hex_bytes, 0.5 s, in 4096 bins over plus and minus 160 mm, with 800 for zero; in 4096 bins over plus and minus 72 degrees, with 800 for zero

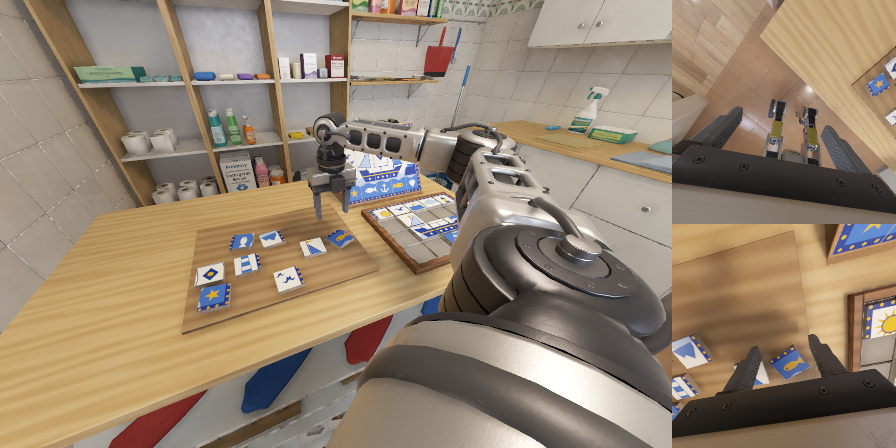R -10 324 514, 0 100 0, 93 -1 38, 66. L -354 143 7, 0 100 0, 62 0 79, 110. Base. Head -52 36. Camera 389, 0 58 81, 100 0 0

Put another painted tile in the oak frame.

869387831806809242668800800800800800800000800800800800800
